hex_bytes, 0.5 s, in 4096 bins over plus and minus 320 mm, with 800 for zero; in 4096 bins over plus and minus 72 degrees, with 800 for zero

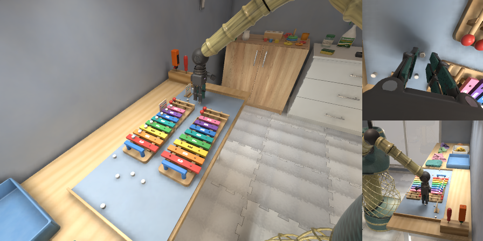R 84 519 833, 1 100 -1, -51 0 -86, 29. Base. Camera 581, -3 64 77, 100 5 0

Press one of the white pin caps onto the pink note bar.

8037FF84F800800800BD4800800800
